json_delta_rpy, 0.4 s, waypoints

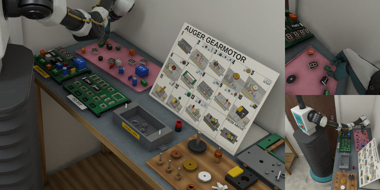R 570 -395 44, 0 0 -100, 70 71 0, 10, tips 15 29 125, 16 65 126, 6 43 74, -10 40 66, -21 40 60. Base. Camera -1234 -315 1039, 81 -12 -58, -11 -99 6

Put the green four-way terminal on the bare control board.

{"arm": {"position": {"x": -3.4, "y": 1.3, "z": -11.8}, "thumb": {"thumb_x": -0.1, "thumb_y": 0.2, "thumb_z": 0.0}, "index": {"index_x": -0.1, "index_y": 0.0, "index_z": 0.0}, "middle": {"middle_x": -0.1, "middle_y": 0.0, "middle_z": 0.1}, "little": {"little_x": 0.3, "little_y": 0.0, "little_z": 0.2}}, "base": {"forward": 0.1, "left": 0.1, "turn_left": 0.0}}
